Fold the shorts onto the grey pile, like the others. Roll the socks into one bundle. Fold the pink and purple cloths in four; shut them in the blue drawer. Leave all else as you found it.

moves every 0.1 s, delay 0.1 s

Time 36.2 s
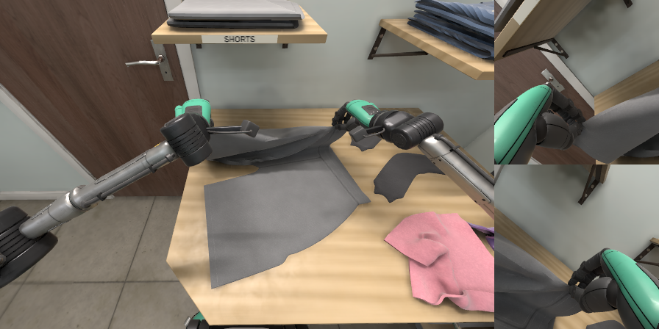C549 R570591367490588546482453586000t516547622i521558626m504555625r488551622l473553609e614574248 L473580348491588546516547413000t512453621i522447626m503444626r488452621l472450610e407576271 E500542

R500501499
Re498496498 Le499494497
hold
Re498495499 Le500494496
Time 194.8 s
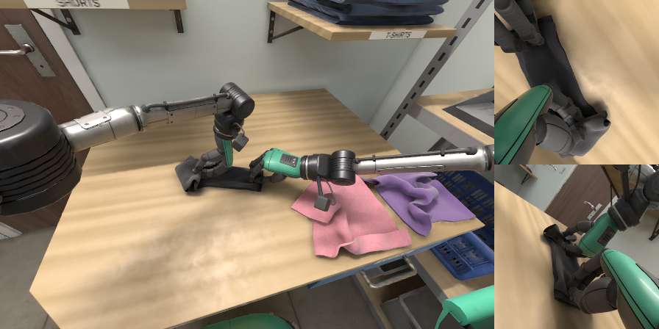C547 R511605331453586518419450530000t516545622i521556626m504554625r487549622l473551609e612528282 L471600332418554481447416488003t516462623i520444625m504444625r487449622l472447609e440539284 E488536

hold
R501501500r500501500l500501500
R501499500i499500499m500502500r500504500l499504500
R503494500t499491502i500502499m500504500r500508500l499507500e505499494 L501499500500501500500
R504488499i500502500r501508500l500507500e506497492 L502499500500502500500
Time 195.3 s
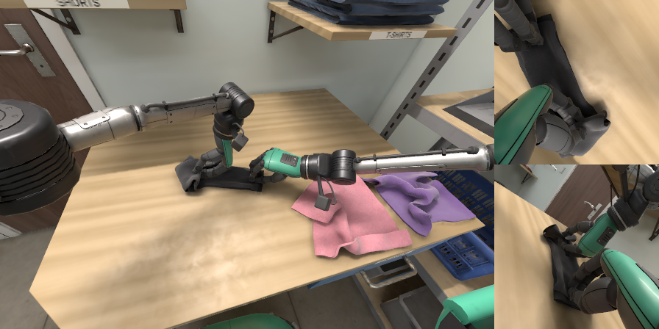C547 R511605331453587518419450530000t515543623i521556625m504555625r487551621l472553609e612528281 L471600332418554481447416488003t516462623i520444625m504444625r487449622l472447609e440538283 E488536

R506483499t500491501i500503500m500504500r500507500l500506500e506492491 L502499500500502500500
R507482499500501500500i500503500r500505500l500506500e507492489 L502499500500502500500
R509482499499503500500t500495500i500504500m500504500r500505500l500506500e511499484 L503499500500503500500
R511483499499505499500t500499500i500501500m500501500r500501500l500502500e514505479 L503500499500503501500
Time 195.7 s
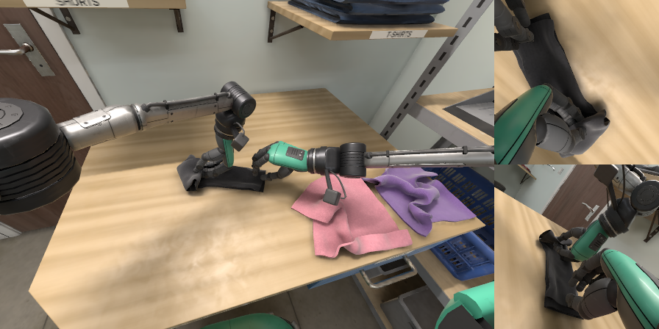C548 R514598331453587518419450531010t515534624i521559625m504559625r487560621l472561609e615526277 L472600332418554483447416489003t516462623i520444625m504444625r487449622l472447609e440538283 E488536

R512485499499505499500t500496500i500505500m500505500r500505500l500505500e514508478 L503501499500502501500
R512486500500505499500i500504500r500504500 L503500500500502501500
R511489500499504499500 L503500500500502501500
R511489500499504499500 L503500500
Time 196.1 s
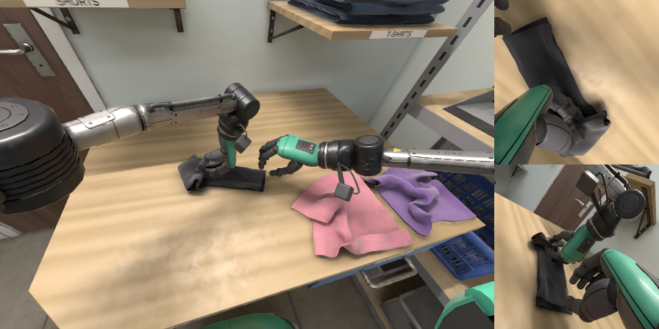C548 R519592331456587521421451537019t515530624i521564625m504564625r487565621l472567609e621528269 L473600332417553486447415491003t516462623i520444625m504444625r487449622l472447609e441538284 E488536

R514489500499504499500t500497500i500503500m500503500r500503500l500503500 L503500500500502501500
R518486500499506499500r500502500 L504500500500502501500e505506500
R522485499499507499500t500497500i500503500m500503500r500503500l500503500 L505500499500503502500e506507500
R524484499499508499500e510523468 L506500499500503501500
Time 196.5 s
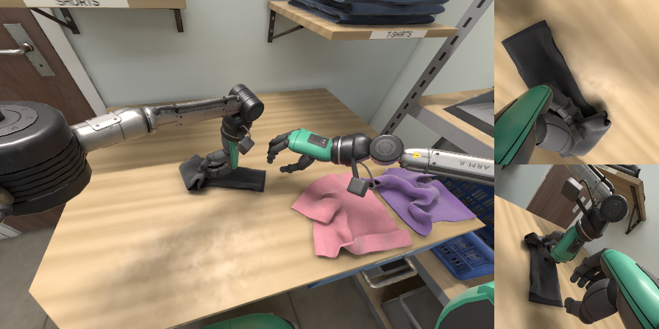C548 R525587331458588523423452542025t515527624i521567625m504567625r487567621l472570609e625534260 L474600333416552488448415492003t516462623i520444625m504444625r487449622l472447609e443539284 E488536

R525486500499508498500t500498500r500502500e506519471 L506501499500504501500
R526487500499508498500i500501500e505513472 L505501500500504501500
R526488500499508498500t500498500i500501500m500501500r500501500l500502500e503512474 L505502500500504501500
R527490500499508499500i500501500e502507476 L505502500500504501500
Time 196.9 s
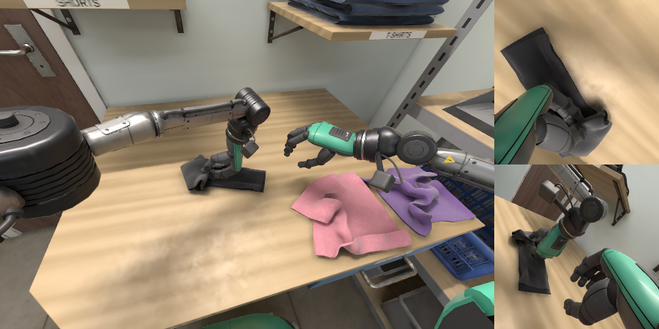C547 R535582331463589526427454551028t515525624i521569625m504568625r487570622l472571609e628542248 L476600333414551493449414495003t516462623i520444625m504444625r487449622l472447609e445540284 E488536

R524491500499506499500i500501500m500501500r500501500e502504479 L505502499500503500500e504505500
R518493500499504499500 L504502499500502500500e503506500
R511495500500503499500 L502501499500502500500
R505499500 L501501500
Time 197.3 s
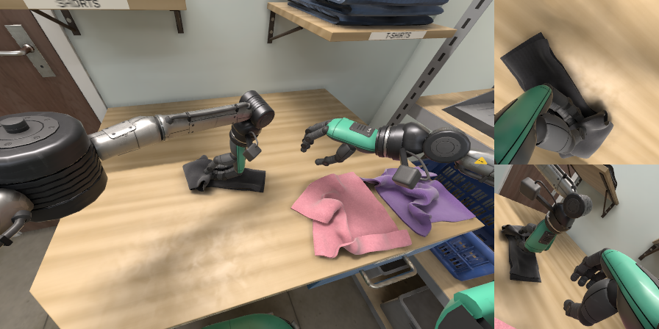C547 R544579332466590528431456558030t515524624i521570625m504569625r487570622l472572609e629545239 L478601333414550496450414497003t516462623i520444625m504444625r487449622l472447609e446542284 E488536

hold
hold
R500499500
hold
L500499499t501488496i500508497m500503499r500499500l500498500
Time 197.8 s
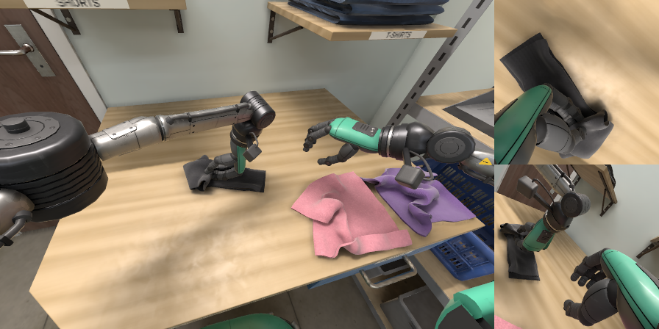C547 R545578332467590529432456558030t515524624i521570625m504569625r487571622l472572609e629545238 L478601333414550497450414498003t516462623i520444625m504444625r487449622l472447609e446542284 E488536

R500500500 L500498499t500495499i500503499m501500500r500496500l500495500
L500498500t499506501i500494500m500493500r501493499l500492500
L500498500t499503501i500497500m500498500r500493500
L502498500t499508501i500493500m500493500r500492500l499491500
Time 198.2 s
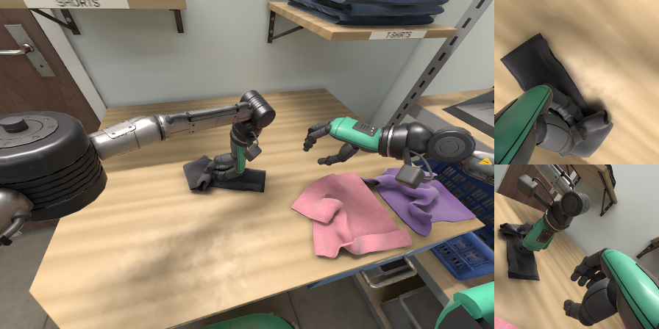C547 R545578332467590529432456558030t515524624i521570625m504569625r487571622l472572609e629545238 L478601333414550497450414498009t516465624i521441625m504441625r488444621l472441609e446542284 E488536

L504498500t500506500m500493500r500492500l500492500
L507499500m500492500r500494500
L509499499l501498500
L510500499m500496501
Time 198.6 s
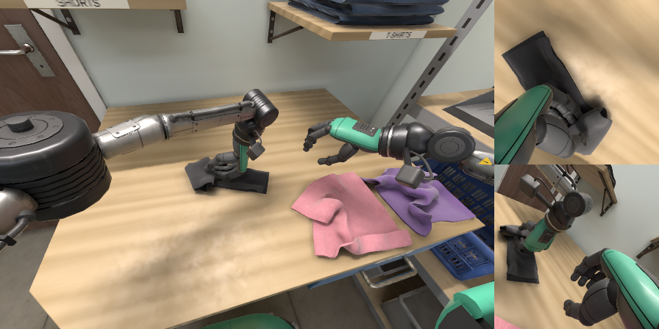C547 R545578332467590529431456558030t515524624i521570625m504569625r487571622l472572609e629545238 L480600333414550497450414498021t515471624i521435625m504435624r488435621l472433609e448541284 E488536

L511500499
L511500500
L511499499t500501501i500499500m500496502r500499500l500499500
L510495499
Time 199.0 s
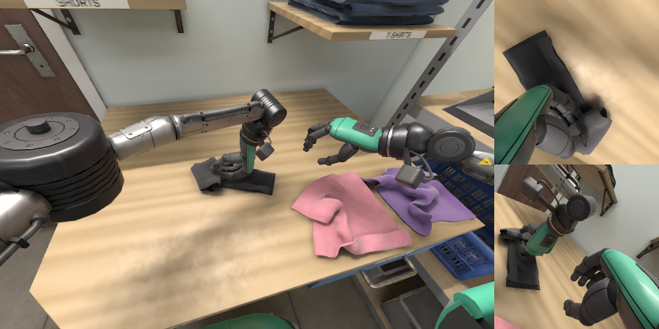C547 R545578332467590529431456558030t515524624i521570625m504569625r487571622l472572609e629545238 L485600333414550497450414498022t515471624i521435625m504434625r488435622l473433609e452542284 E488536

L509491500t500502500i500498500m500495501r500498500l500498500
L506485500t500503500i500497500m500494500r500496500l500496500
L504481500m500499500r500497500l500497500
L502484500t500502500m500502499
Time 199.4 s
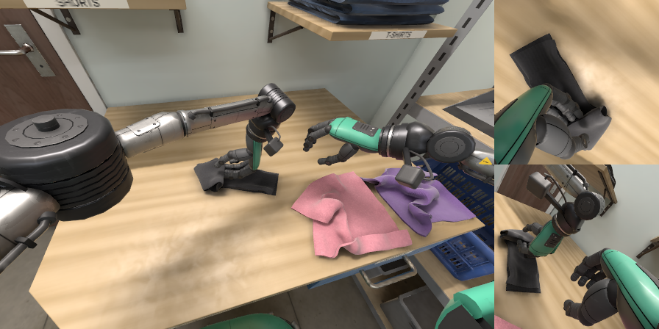C547 R545578332467590529431456558030t515524624i521570625m504569625r487571622l472572609e629545238 L488596333414550497450414498029t515474625i521432625m504428626r488431622l473430609e455540283 E488536

hold
hold
hold
hold
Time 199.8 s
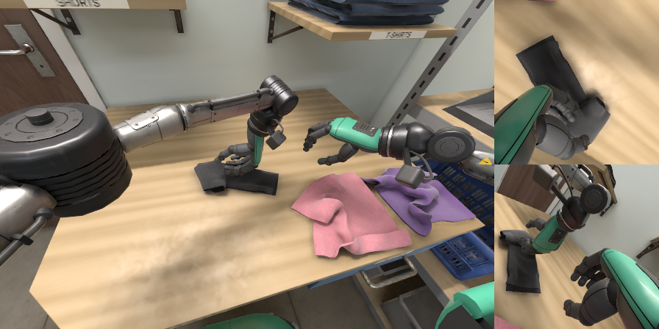C547 R545578332467590529432456558030t515524624i521570625m504569625r487571622l472572609e629545238 L488593333414550497450414498029t515475625i521431625m504431625r488431622l472429609e455539284 E488536

hold
L498498499500499498500i500499500r500499500l500499500
L497496499500498494500t500502500i500498500m500498500r500498500l500498500
L494493500501497489500i500498500l500498500
L492490500501496484500t500502500i500498500m500498500r500498500l500498500
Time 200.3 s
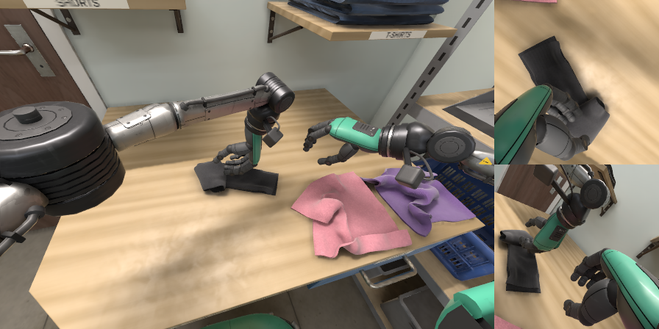C547 R545578332467590529432456558030t515524624i521570625m504569625r487571622l472572609e629545238 L488592332416555495445416497031t515476624i521430625m504430625r488429622l472428609e453539284 E488536

L490489499501495481500t500503500i500498500m500498500r500498500l500498500e459498499
L489490499501495480500i500498500m500498500r500498500l500498500
L489492499502495480500t500503500i500497500m500497500r500497500l500497500
L489495498503495480500r500498500
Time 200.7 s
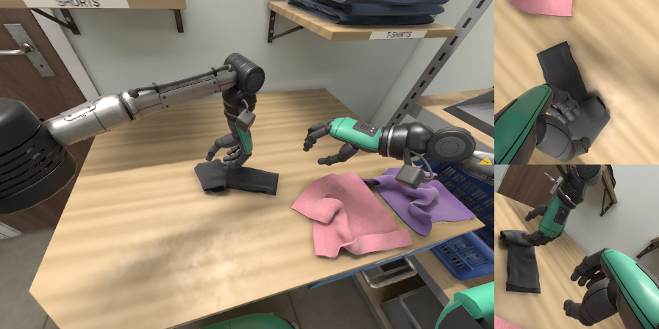C547 R545578332467590529432456558030t515524624i521570625m504569625r487571622l472572609e629545238 L484589332437577492424436490037t515479624i521427625m504427625r487426622l472425609e433539282 E488536

L489496498503495480500t500503500i500497500m500497500r500497500l500497500
L489496498503496480500
L489496498503496480500t500503500i500497500m500498500r500497500l500497500
L489497498503495480500m500498500
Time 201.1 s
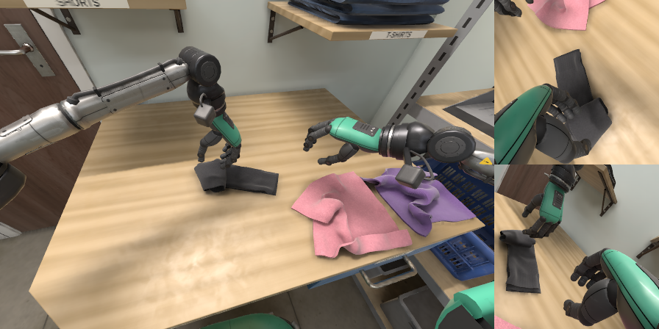C547 R545578332467590529432456558030t515524624i521570625m504569625r487571622l472572609e629545238 L481588331458590493411457483043t515482624i521424626m504424625r487424622l472422609e421543278 E488536

L490498498503495480500t500503500i500498500m500498500r500498500l500497500
L490498498504495480500i500498500m500498500r500498500e469514478
L490499498504496480500t501502500i500498500m500498500r500498500l500498500
L490500498505496480500t501502500i500498500m500498500r500498500
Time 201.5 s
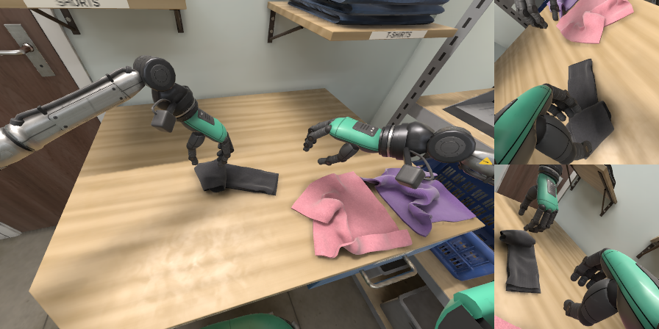C547 R545578332467590529432456558030t515524624i521570625m504569625r487571622l472572609e629545238 L478587331488599498404488474049t515485624i521421625m504421625r487421622l472419609e405551268 E488536

L491502498505497480500l500499500
L491502498505497481500t500502500i500499500m500499500r500498500l500499500
L491504498505497481500i500499500m500499500r500499500
L492505498506496480500i500499500m500499500r500499500l500499500
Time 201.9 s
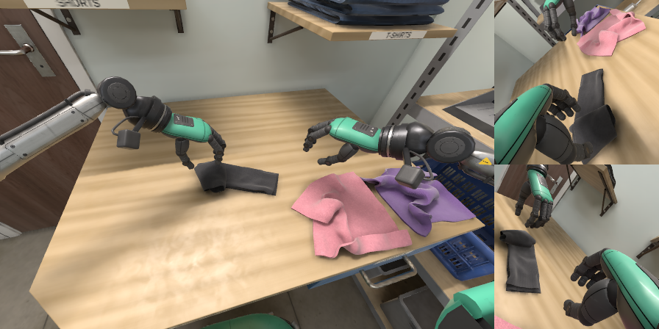C547 R545579332467590529432456558030t515524624i521570625m504569625r487571622l472572609e629545238 L476588330512599504405512471052t515487624i521420625m504420625r487419622l472417609e398557260 E488536

L493506498506497480500i500499500
L493506498505497482500
L495505499504498487500
L497504500503498491500
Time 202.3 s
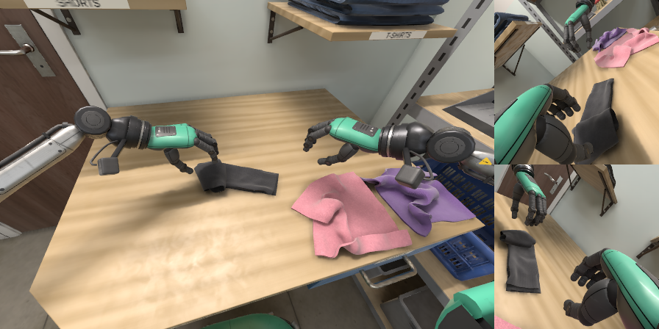C547 R545578332467590529431456558030t515524624i521570625m504569625r487571622l472572609e629545238 L474590330536592513413539469053t515487624i521419625m504419625r487419622l472417609e394565249 E488536

L499502500
hold
hold
hold
L502505501501499498500t500501500i500499500m500499500r500499500l500499500e500501498
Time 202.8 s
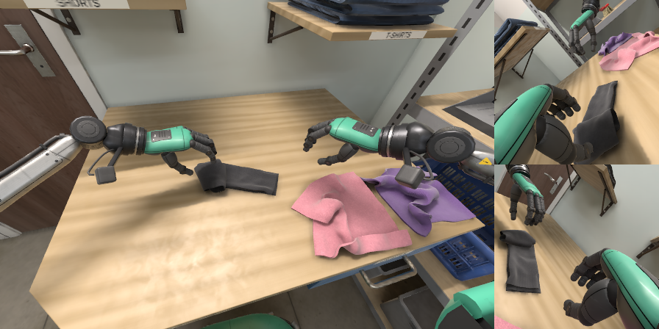C547 R545578332467590529432456558030t515524624i521570625m504569625r487571622l472572609e629545238 L474590330541590516416544469053t515487624i521419625m504419625r487419622l472417609e393568245 E488536

L503511502501498495500t500502500m500498500l500498500e501507496
L504518502502498493500i500499500r500499500e503513492
L503522501503498493500t500501500i500499500r500499500
L502520501502498495500
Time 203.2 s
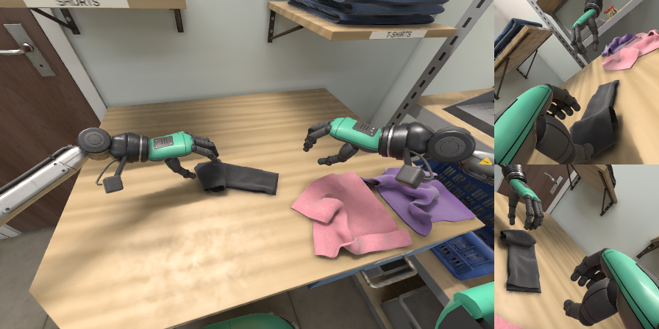C548 R545578332467590529432456558030t515524624i521570625m504569625r487571622l472572609e629545238 L475596331548586519420551468056t515489624i521418625m504417625r487418622l472415609e394572243 E488536

L501517500
L501510500
L500506500
L500502500
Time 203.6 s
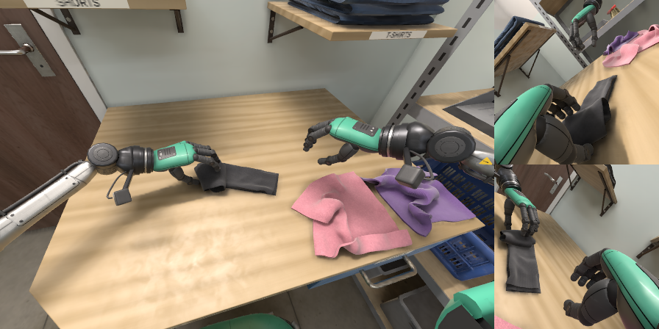C547 R545578332467590529432456558030t515524624i521570625m504569625r487571622l472572609e629545238 L475601331549585520422553467056t515489624i521418625m504417625r487417622l472415609e395575241 E488536

hold
hold
Lt500498500i500501500r500505500l500505500
Lt500493500i500504500m500502500r500506500l500506500
Lt501486499i500507500m500504500
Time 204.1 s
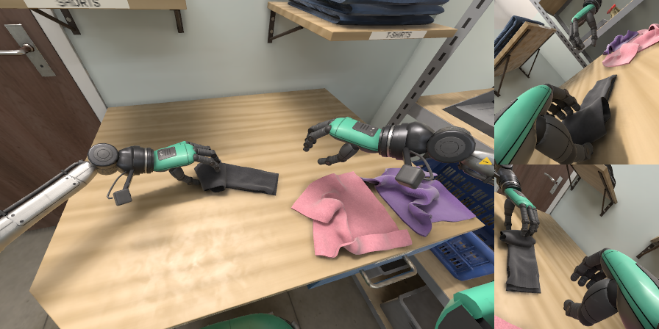C547 R545578332467590529431456558030t515524624i521570625m504569625r487571622l472572609e629545238 L475601331549585520422553467054t515487624i521418625m504417625r487420622l472418609e395575241 E488536

Lt501484498i500509499m500505499r500503500l500503500
Lt500489498i500507499m500506499r500504500l500504500
L500500500t499508501i500498500m500502500r500499500l500499500
L500501500t499509502i500498501m500503501r500501500l500501500
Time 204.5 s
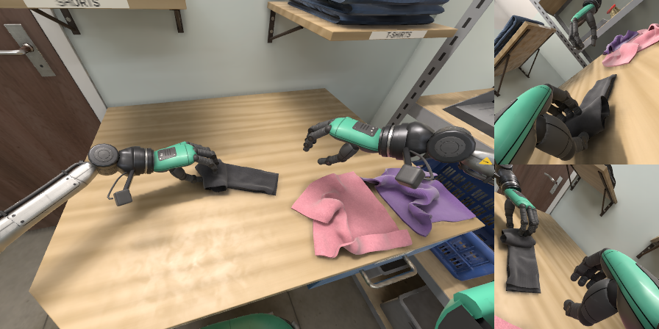C547 R545578332467590529431456558030t515524624i521570625m504569625r487571622l472572609e629545238 L475602331549585520422553467031t516472623i521428625m504424624r487425622l472423609e395575241 E488536

L500502500
Lt500499500i500504500m500504500r500504500l501504500
L500501500t500492499m500501500r500506500l500506500
L500502500t501486497i500507499m500503499l500505500
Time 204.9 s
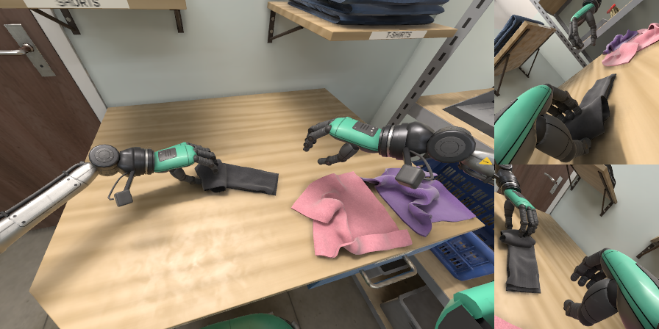C547 R545578332467590529432456558030t515524624i521570625m504569625r487571622l472572609e629545238 L475602331549585520422553467038t515479625i521427625m504427625r487427622l472425609e396575241 E488536

L500502500t501481496i500508498m500504499r500504500l500504500
L500501499i500508498m500505499r500503500l500503500
L500501499t501491498i500506499m500504500r500503500l500503500
L500501500t501494499i500505500m500504500r500504500l500504500
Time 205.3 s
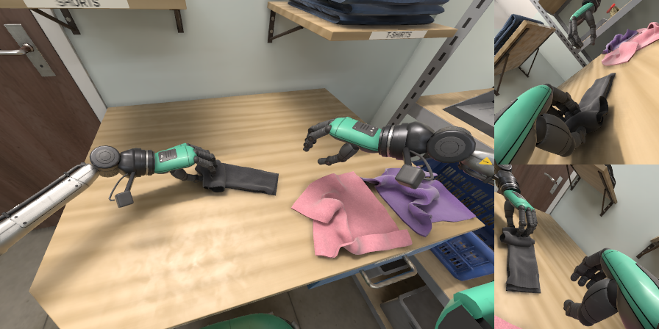C547 R545578332467590529432456558030t515524624i521570625m504569625r487571622l472572609e629545238 L476603331549585520422553467014t516462621i521434624m504431624r487432622l472430609e396575241 E488536

L500502500i500505500
L500502500t500494498i499506499m500504499r500504500l500504500
Lt500493498i499507498m500504499r500504500l500503500
L500501500m500504499l500503500
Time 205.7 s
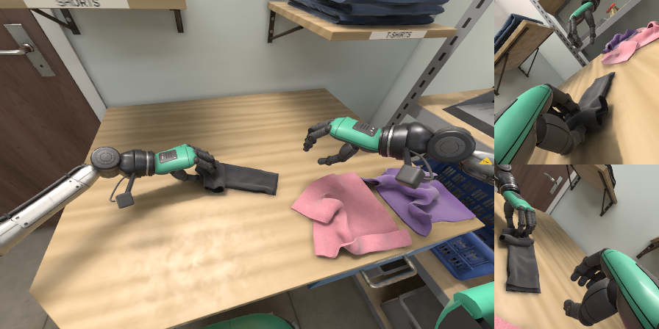C547 R545578332467590529432456558030t515524624i521570625m504569625r487571622l472572609e629545238 L475604331549585520422553467010t516460621i521436625m504435624r487437622l472435609e396576241 E488536

hold
Lt501493497i500507498r500502500l500502500
Lt501492497i500508498m500503499
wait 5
L497500499
L493500499
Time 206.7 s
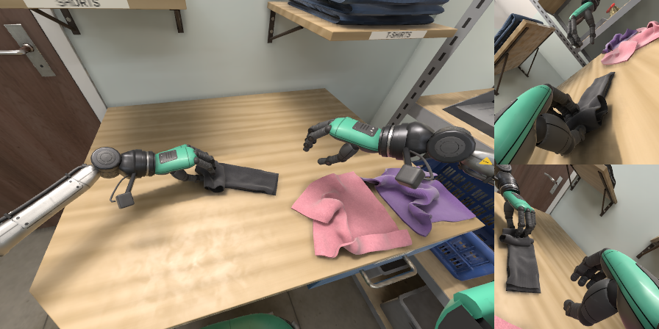C547 R545578332467590529432456558030t515524624i521570625m504569625r487571622l472572609e629545238 L475604331549585520422553467009t516460622i521436625m504436624r487439622l472438609e396576241 E488536

L487500499500500501500
L482500500499500502500
L478499499499500503500
L477498499499500503500
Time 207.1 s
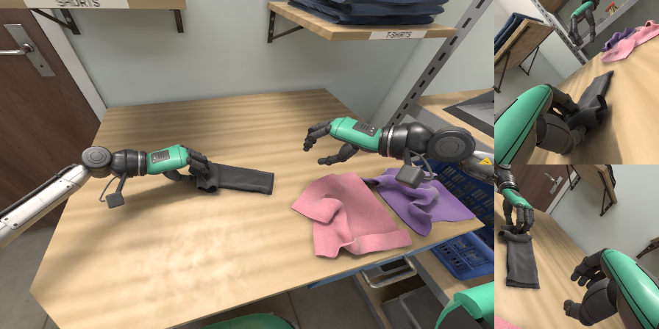C547 R545578332467590529432456558030t515524624i521570625m504569625r487571622l472572609e629545238 L470604330548586520421551467009t516460622i521436625m504436624r487439622l472438609e395575240 E488536

L476497499498500505500
L475496499497500507500e490485500
L476495499497500508500
L481494500496501509500
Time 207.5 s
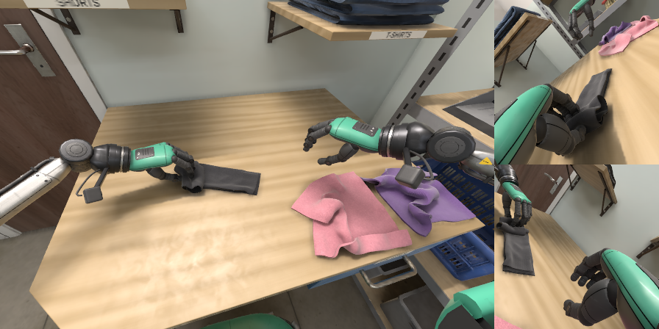C547 R545578332467590529432456558030t515524624i521570625m504569625r487571622l472572609e629545238 L458603330540590517417543465009t516460622i521437625m504436624r487439622l472438609e390569238 E488536

L491493500495501511500
L499492501495502514500
L505491502494502516500
L508490503494503517500
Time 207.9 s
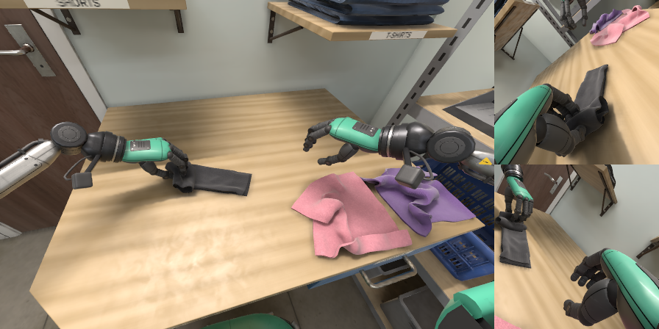C547 R545578332467590529432456558030t515524624i521570625m504569625r487571622l472572609e629545238 L456600330523597509410525465009t516460622i521437625m504437624r487439622l472438609e390564243 E488536

L509490502494503517500
L509491502494503517500
L509492502495502517500
L509494502495503517500
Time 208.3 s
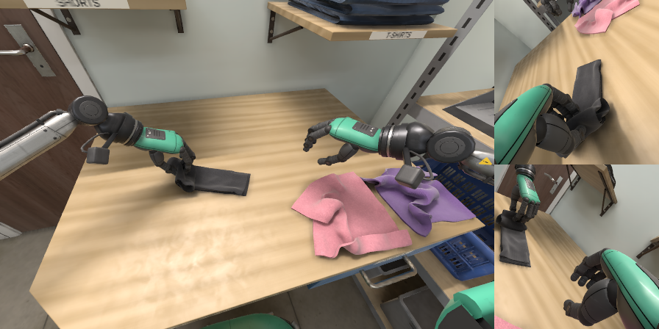C547 R545578332467590529431456558030t515524624i521570625m504569625r487571622l472572609e629545238 L458597330503600501406503467008t516460622i521437625m504437624r487439622l472438609e393560251 E488536

L510495501495504517500
L511495501495504517500
L512496501496504517500
L513497501496505516500e522484524
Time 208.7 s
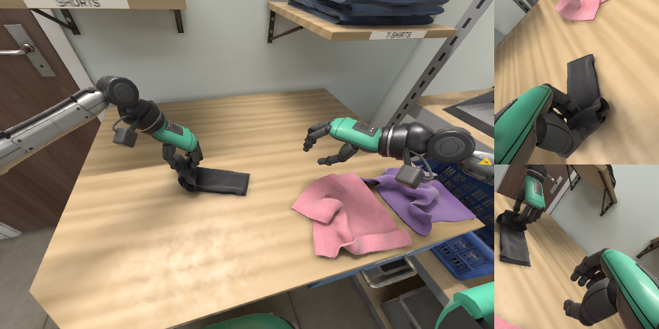C547 R545578332467590529431456558030t515524624i521570625m504569625r487571622l472572609e629545238 L462595331477597494407476473008t516460622i521438624m504437624r487439622l472438609e401553264 E488536

L513497501496505516500
L512498501496504515500
L509499501497503512500
L506500501498502508500
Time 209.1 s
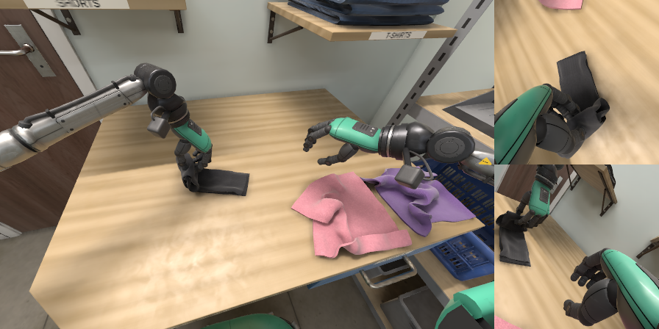C547 R545579332467590529432456558030t515524624i521570625m504569625r487571622l472572609e629545238 L466594331457590490412456480008t516460622i521438624m504437624r487439622l472438609e410548272 E488536

L503499500
hold
hold
hold
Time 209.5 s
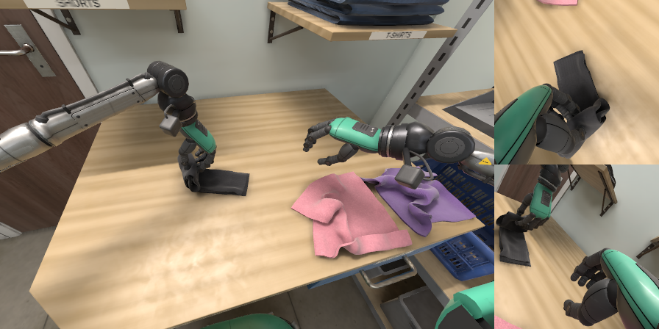C547 R545579332467590529431456558030t515524624i521570625m504569625r487571622l472572609e629545238 L466594331454588490414453481008t516460622i521438624m504437624r487439622l472438609e412548273 E488536

L502500500500501502500
L504500500500502505500
L508501499499504508500
L511502499498505511500
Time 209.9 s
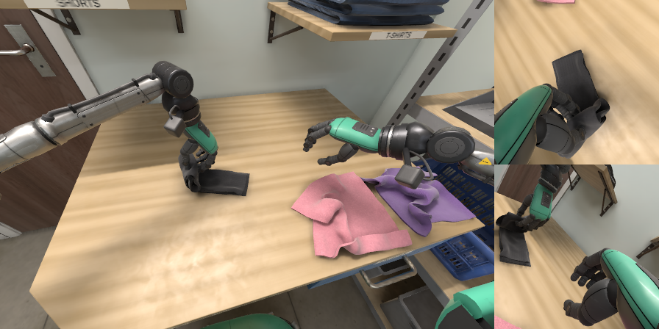C547 R545579332467590529431456558030t515524624i521570625m504569625r487571622l472572609e629545238 L467594331450586490415450483008t516460622i521438624m504437624r487439622l472438609e413547274 E488536

L513502499498506514500
L513503499499506515500
L514504498499506514500
L513504498499507514500
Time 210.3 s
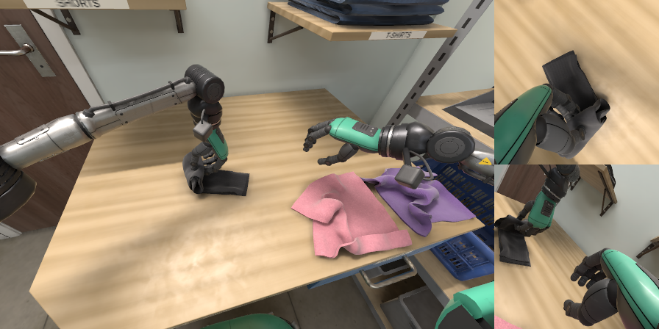C547 R545579332467590529432456558030t515524624i521570625m504569625r487571622l472572609e629545238 L472595331433574493427432492008t516460622i521438624m504437624r487439622l472438609e425544280 E488536

L513505497499507513500
L513507497499507512500
L513508497500507511500
L512509497500507510500
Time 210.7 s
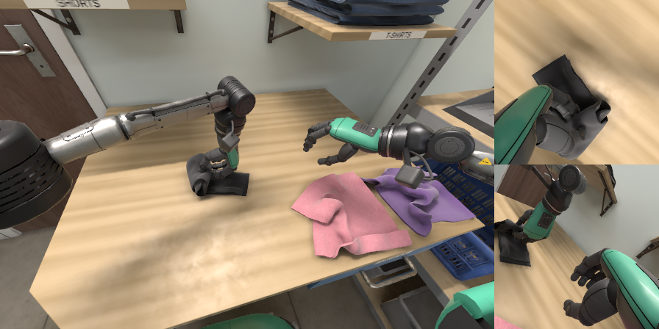C547 R545579332467590529431456558030t515524624i521570625m504569625r487571622l472572609e629545238 L476597331422562498438422499008t516460622i521438624m504437624r487439622l472438609e434544282 E488536

L510507498500505507500
L507505498500503505500
hold
hold
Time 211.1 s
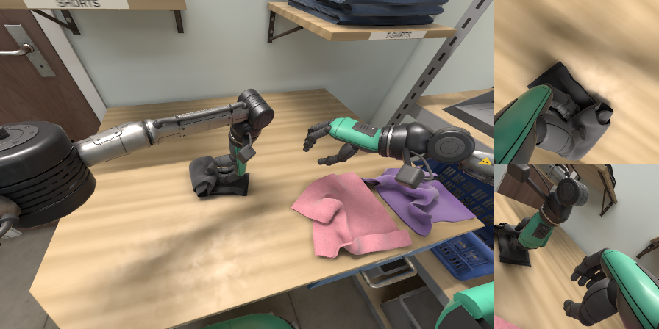C547 R545579332467590529431456558030t515524624i521570625m504569625r487571622l472572609e629545238 L479600330416554503446416503008t516460622i521438624m504437624r487439622l472438609e441544283 E488536

hold
L500500500
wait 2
Lt500494498i500506499m500502500
L500499500t499501501i500502500m500500501r500498500l500498500
L500498500t499512502i500495500m500495501r500492500l500492500
L500497500t499511502i500496500m500497501r500494500l500495500
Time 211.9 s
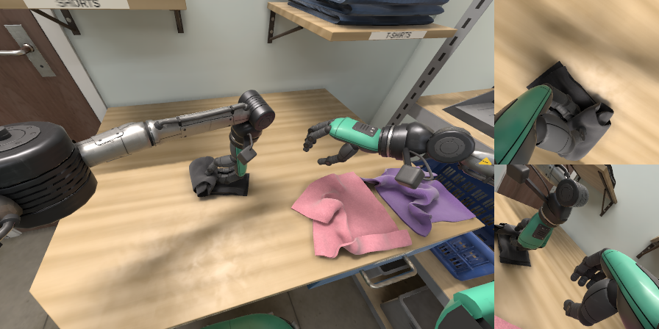C547 R545579332467590529432456558030t515524624i521570625m504569625r487571622l472572609e629545238 L480600330416555503446416502011t516463623i521438625m504437625r487438622l472437609e441544283 E488536

L500497500t499513502i500493501m500495501r500494500l501493500
L500497500t500506501i500497501l500498500
L501497499t500506500i500495500m500495500r500495500l500494500
L504497499
